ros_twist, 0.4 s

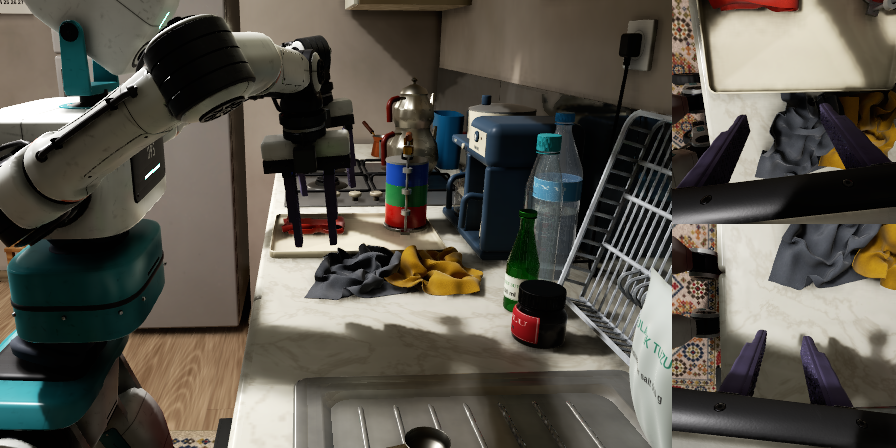R 407 -42 143, 10 12 -99, 99 -9 9, 43. L 437 238 161, 13 4 -99, 98 14 13, 88. Base. Camera 389 -973 446, 5 96 -29, 100 -5 0

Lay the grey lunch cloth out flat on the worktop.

right_twist: {linear: {x: -0.006, y: 0.033, z: -0.003}, angular: {x: 0.03, y: 0.00, z: 0.16}}
right_gripper: {position: 0.040}
left_twist: {linear: {x: 0.012, y: -0.029, z: -0.001}, angular: {x: -0.05, y: -0.01, z: -0.31}}
left_gripper: {position: 0.088}
cmd_vel: {linear: {x: 0.000, y: 0.000}, angular: {z: 0.000}}
